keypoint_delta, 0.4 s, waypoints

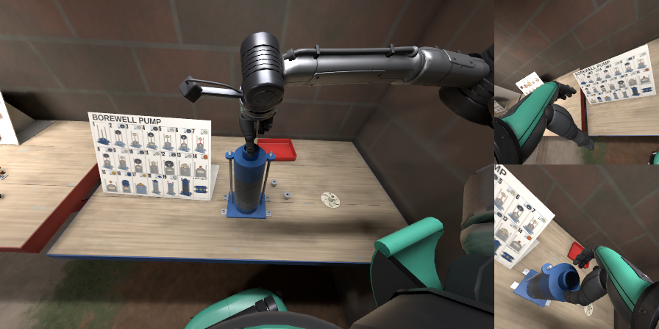R 20 264 328, 7 100 -1, 0 1 100, 58, tips 15 10 125, 24 83 125, 6 83 125, -10 40 66, -22 39 60. L -360 99 185, 0 100 0, 34 0 -94, 96, tips 15 12 123, 21 -106 124, 4 -106 125, -13 -107 122, -28 -104 102. Base. Head -20 40. Camera 1307, 3 72 69, 100 -4 0

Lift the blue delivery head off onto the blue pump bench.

R502518500498500499499500499t500500500i500501500m500499500l500500500 L503499499499499501499499501 B500500500
